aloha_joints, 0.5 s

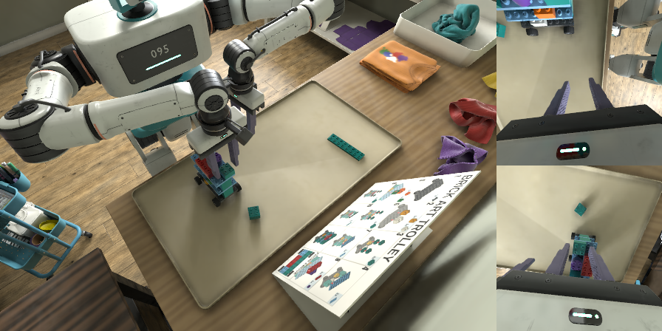R joints 107 13 -95 89 -73 89 -109, 435 -3 156, 0 0 -100, 8 -100 0, 48. L joints 104 43 -98 134 98 -84 10, 305 140 91, 0 0 -100, -98 -19 0, 48. Torso joints 259. Base. Camera 804 -149 761, -47 27 -84, 56 83 -5
[1.813, 0.757, -1.714, 2.339, 1.717, -1.462, 0.180, 0.38, 1.872, 0.221, -1.655, 1.561, -1.276, 1.558, -1.900, 0.38, 0.259, 0.000, 0.000, 0.000]

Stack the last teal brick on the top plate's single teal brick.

[1.800, 0.978, -1.762, 2.180, 1.671, -1.500, 0.156, 0.38, 1.898, 0.183, -1.644, 1.438, -1.250, 1.600, -1.857, 0.38, 0.259, 0.000, 0.000, 0.000]
